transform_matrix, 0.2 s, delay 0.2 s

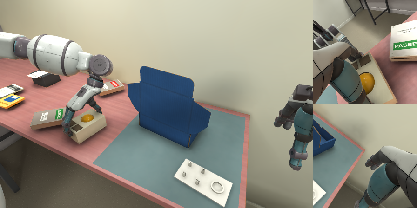R 560 -612 230, 0 -1 -100, 100 0 0, 119, tips 21 -14 152, 30 130 154, 6 130 155. L 591 79 56, 1 2 -100, 96 -29 1, 119, tips 23 20 148, 30 -139 149, 6 -137 152. Camera 152 -403 546, 78 28 -56, 35 -94 2
right matrix: -0.002 1.000 0.002 0.560 1.000 0.002 -0.005 -0.612 -0.005 0.002 -1.000 0.230; gripper: 0.119; thumb: 0.021 -0.014 0.152; index: 0.030 0.130 0.154; middle: 0.006 0.130 0.155
left matrix: 0.289 0.957 0.014 0.591 0.957 -0.289 0.016 0.079 0.019 0.008 -1.000 0.056; gripper: 0.119; thumb: 0.023 0.020 0.148; index: 0.030 -0.139 0.149; middle: 0.006 -0.137 0.152

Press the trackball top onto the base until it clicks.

left matrix: 0.289 0.957 0.015 0.590 0.957 -0.289 0.016 0.079 0.020 0.009 -1.000 0.054; thumb: 0.023 0.021 0.148; index: 0.030 -0.140 0.149; middle: 0.006 -0.138 0.152
